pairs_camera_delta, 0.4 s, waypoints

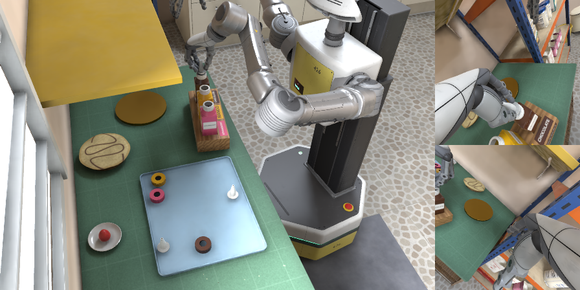R -103 -512 1561, 0 70 71, -90 32 -31, 104, tips 9 -10 133, 25 112 135, 7 113 135, -11 113 131. L -57 -272 1389, 0 70 72, 94 25 -25, 14, tips 15 -32 134, 25 -62 136, 7 -62 135, -11 -57 132. Base. Camera 1815, 0 -70 -71

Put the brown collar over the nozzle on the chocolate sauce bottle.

R: position x=+0 y=+0 z=+0 | L: position x=+1 y=-17 z=-42 rotation rx=+0.1 ry=-5.3 rz=-5.1 grip=+27 thumb thumb_x=-2 thumb_y=+12 thumb_z=+0 index index_x=+0 index_y=-18 index_z=+0 middle middle_x=+0 middle_y=-17 middle_z=+1 ring ring_x=+0 ring_y=-19 ring_z=+0 | base forward=+0 left=+0 turn_left=+0.0
